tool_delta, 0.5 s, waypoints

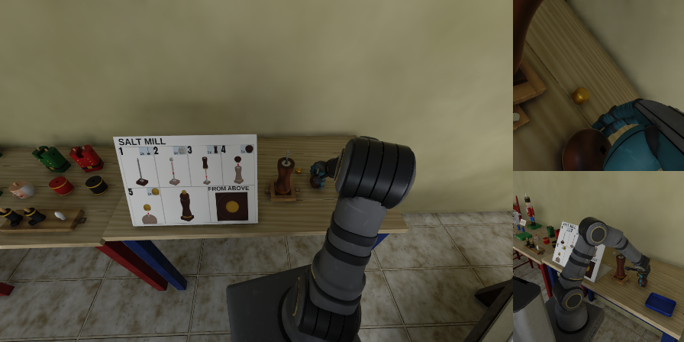R 234 614 512, 0 100 0, -16 0 99, 60, tips 12 3 105, 20 75 106, 5 75 105. Base. Camera 1446, 0 74 67, 100 0 0

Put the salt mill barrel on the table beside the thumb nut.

R500500470501500499509t500497500i500505500m500505500 B501500500
